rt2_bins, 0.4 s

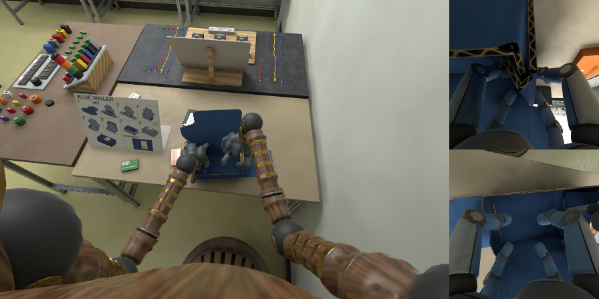R 584 52 101, -4 23 -97, 59 79 16, 75, tips 0 -47 179, 47 0 179, 0 47 179, -48 0 179. L 610 232 49, 62 5 -78, -62 64 -46, 55, tips 0 38 179, 42 -3 179, 0 -36 179, -43 -1 181. Base. Camera 100 12 1019, 49 8 -87, 16 -99 0

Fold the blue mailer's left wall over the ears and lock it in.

0 130 116 135 181 136 129 158 128 128 128 128 128 128 128 128 128 129 128 128 128 128 128 128 128 128 198 128 125 127 120 124 126 127 134 126 135 131 125 128 128 128
